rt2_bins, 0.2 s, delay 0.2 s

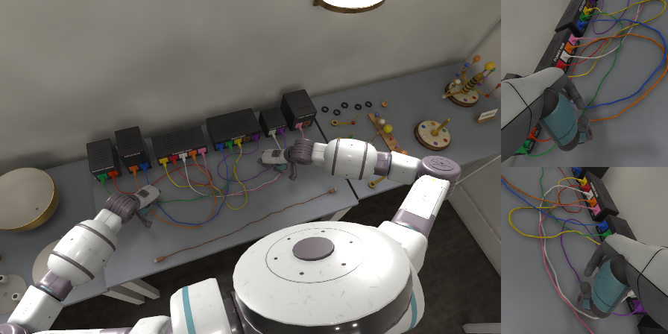R 594 -235 60, 4 -15 -99, 70 71 -8, 5, tips 24 40 133, 26 77 136, 9 54 93. L 578 308 61, 2 16 -99, -74 67 9, 5, tips 24 -40 133, 26 -76 135, 9 -54 93. Base. Camera 52 148 1269, 42 -21 -88, -33 -94 7

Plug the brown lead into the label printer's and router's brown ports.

0 107 98 128 129 129 103 245 128 128 128 128 128 128 128 128 128 103 129 127 128 128 157 244 128 128 128 128 128 128 128 128 128 128 128 128
